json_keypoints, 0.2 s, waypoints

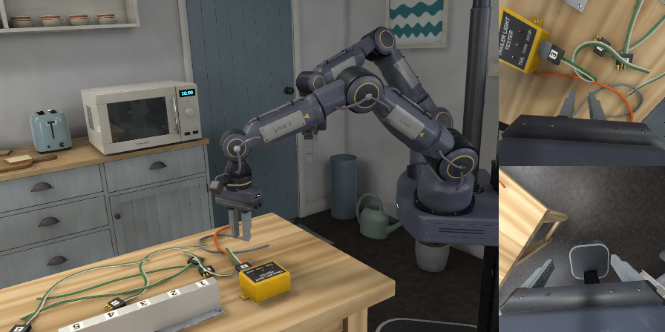R 441 60 166, 0 0 -100, 0 -100 0, 110. L 564 473 71, 0 3 -100, 93 -37 -1, 24. Camera 255 1403 522, 27 -92 -28, -96 -27 -7
{"right": {"points": [441.7, 60.5, 286.2, 441.3, 125.2, 166.0, 441.4, -4.8, 166.3]}, "left": {"points": [563.6, 470.1, 190.7, 584.8, 465.2, 70.6, 543.5, 481.4, 70.8]}}

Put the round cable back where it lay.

{"right": {"points": [441.5, 60.5, 286.3, 441.3, 125.2, 166.1, 441.2, -4.8, 166.4]}, "left": {"points": [565.7, 455.2, 184.5, 583.9, 443.7, 64.4, 548.7, 470.6, 64.6]}}
